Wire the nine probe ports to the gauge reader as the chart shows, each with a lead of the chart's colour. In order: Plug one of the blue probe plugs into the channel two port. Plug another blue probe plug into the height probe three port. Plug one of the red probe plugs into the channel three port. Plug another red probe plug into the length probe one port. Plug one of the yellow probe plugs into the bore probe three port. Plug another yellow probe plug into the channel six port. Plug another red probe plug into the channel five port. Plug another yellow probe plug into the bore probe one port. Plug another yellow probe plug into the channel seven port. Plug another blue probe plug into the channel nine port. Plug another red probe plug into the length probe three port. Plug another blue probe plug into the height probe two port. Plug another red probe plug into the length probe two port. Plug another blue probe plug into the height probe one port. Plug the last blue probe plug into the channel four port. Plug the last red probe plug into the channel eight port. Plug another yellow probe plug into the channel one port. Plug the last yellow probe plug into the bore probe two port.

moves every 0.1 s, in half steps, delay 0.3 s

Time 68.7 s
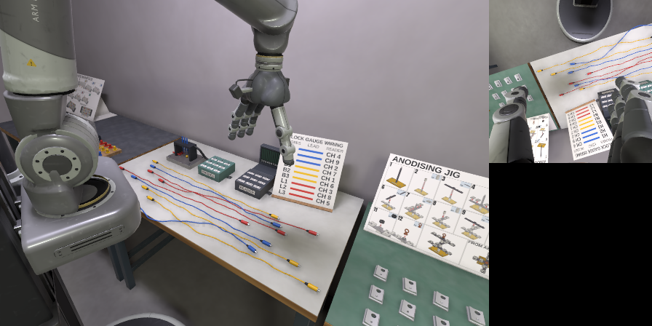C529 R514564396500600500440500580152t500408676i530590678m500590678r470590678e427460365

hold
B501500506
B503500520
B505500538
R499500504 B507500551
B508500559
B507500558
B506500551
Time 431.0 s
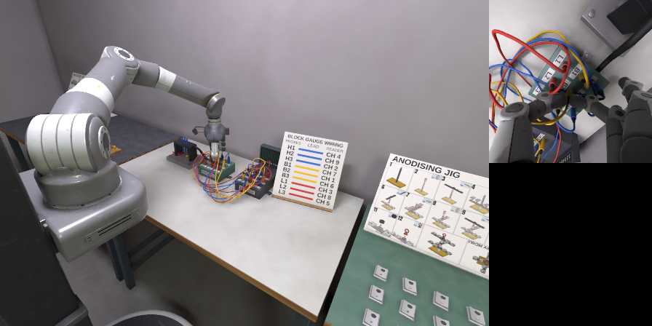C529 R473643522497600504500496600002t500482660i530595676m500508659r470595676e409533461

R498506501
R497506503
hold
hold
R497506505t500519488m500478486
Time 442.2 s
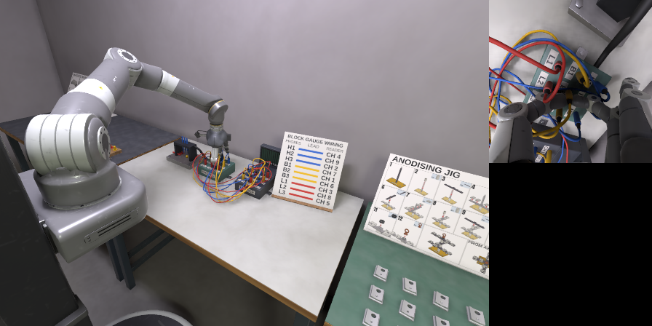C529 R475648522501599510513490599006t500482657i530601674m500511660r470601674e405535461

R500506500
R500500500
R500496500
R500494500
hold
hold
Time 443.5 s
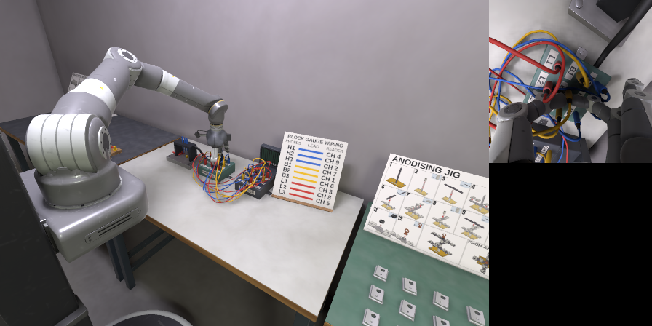C529 R475648522501599510514490599009t500481658i530611668m500513659r470613667e405535461

R502452499t500496500i500502498m500508501
R502424499500494500500t500499500i500504496m500506501
R505406496498488501500t500501500m500503501
R513396484496476501500t500502500m500497500
R524394469494460500500i500503497m500496500
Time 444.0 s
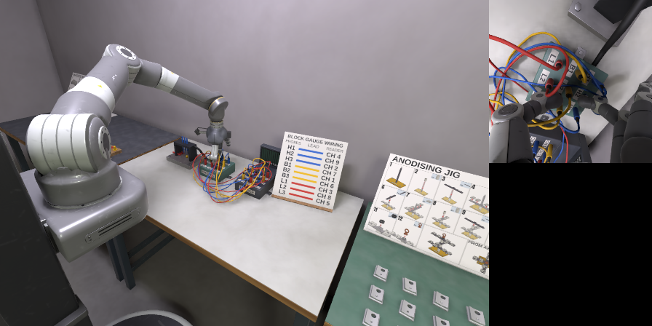C529 R475643522501600510514490599025t500475658i530621660m500523660r470623658e404531460

R533400456494446500500m500496500e517442477
R542408448494438500500e521450479
R544422444493434498500
R544436444493434498500i500503497
R538456452493442498500
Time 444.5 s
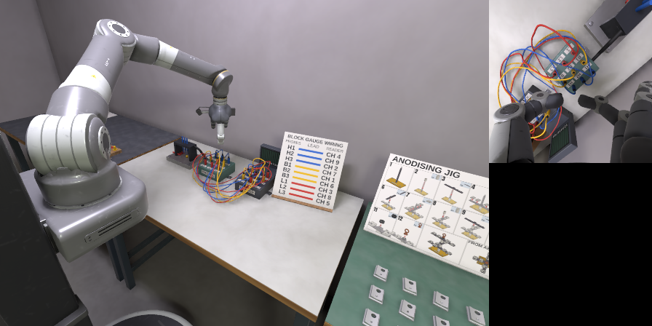C529 R481613515499600507477493597023t500476658i530621660m500522660r470624657e407512453

R531472460495452497500
R520488475495464497500i500503497
R511498485496476498500
R505502493499488498500i500503497
Ri500503497
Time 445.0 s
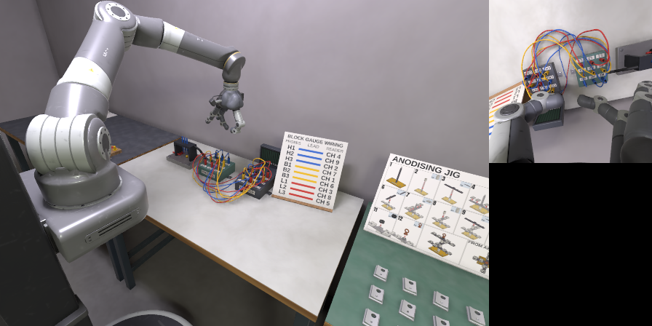C529 R490600502499600502432498574022t500476658i530620661m500522660r470624657e411505449

Ri500503497
Ri500507494
hold
Ri500507493
Ri500503497
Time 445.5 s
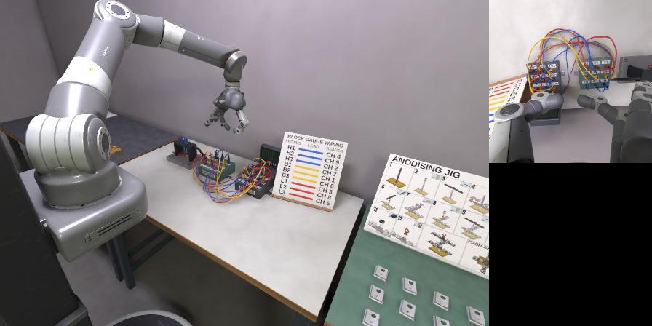C529 R492599500500600500424500565022t500477658i530617663m500522660r470624657e411505449

Ri500502498
Ri500503498
Ri500504496
Ri500502498
hold
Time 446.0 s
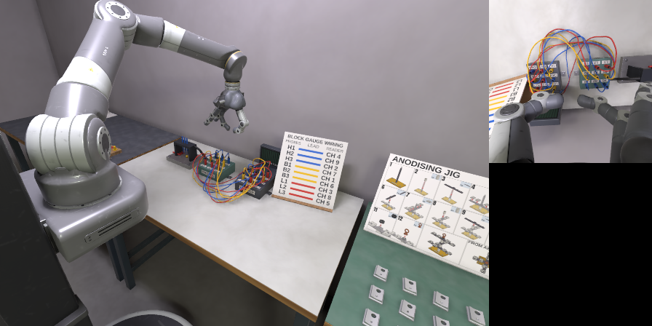C529 R492599500500600500424500565022t500477658i530622659m500522660r470624657e411505449

hold
hold
hold
hold
hold
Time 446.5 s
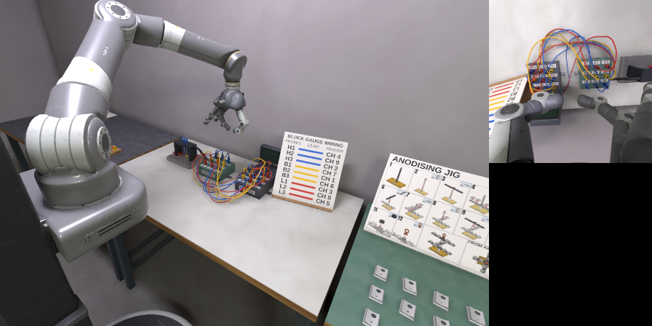C529 R492599500500600500424500565022t500477658i530625657m500522660r470624657e411505449

hold
hold
hold
hold
hold
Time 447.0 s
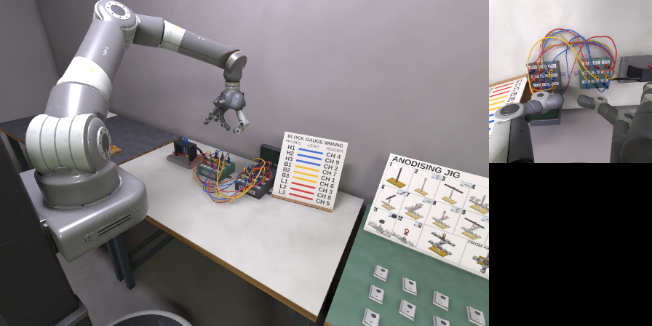C529 R492599500500600500424500565022t500477658i530625657m500522660r470624657e411505449

done
